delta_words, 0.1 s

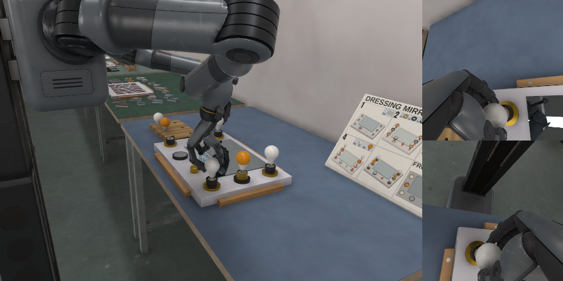R 3 400 846, 42 91 2, -90 41 11, 35, tips 17 17 124, 26 70 125, 6 68 124, -13 40 60. L 37 399 1271, -27 91 -31, -45 -41 -80, 36, tips 16 -18 123, 26 -70 124, 6 -70 125, -13 -41 61. Base. Camera 507, 0 36 93, 100 -1 0

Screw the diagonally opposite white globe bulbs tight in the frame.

R right 2 away 2 cw 27 close 15t501520496i499487497m500489496r500501497 L right 3 near 2 cw 26 close 15t502481496i499507498m500511497r500500498 B500500500
